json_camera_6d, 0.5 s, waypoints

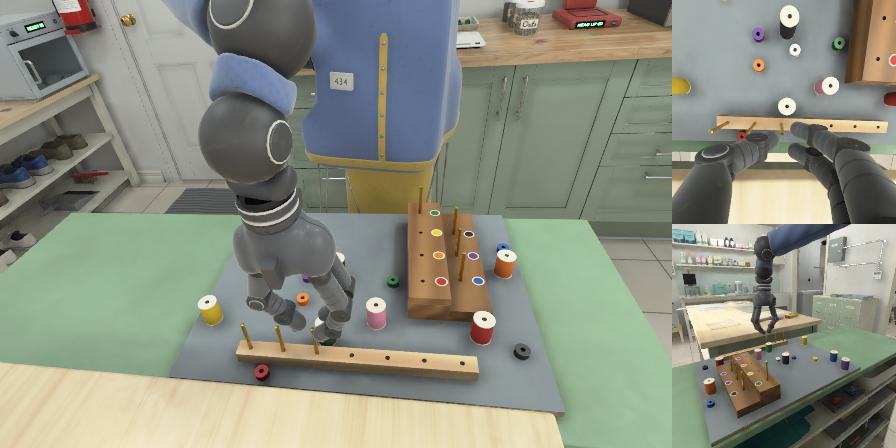R -34 123 499, 16 74 65, 98 -2 -22, 13, tips 0 -18 177, 15 17 178, -15 16 178. Camera 509, -9 -79 -61
{"arm": {"position": [-0.034, 0.123, 0.499], "rotation": [0.145, -0.667, 0.731, 0.976, -0.023, -0.215], "gripper": 0.013, "thumb": [0.000, -0.018, 0.177], "index": [0.015, 0.017, 0.178], "middle": [-0.015, 0.016, 0.178]}}

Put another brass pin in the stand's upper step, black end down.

{"arm": {"position": [-0.034, 0.144, 0.510], "rotation": [0.143, -0.660, 0.737, 0.974, -0.037, -0.222], "gripper": 0.013, "thumb": [0.000, -0.019, 0.178], "index": [0.015, 0.018, 0.178], "middle": [-0.015, 0.016, 0.177]}}
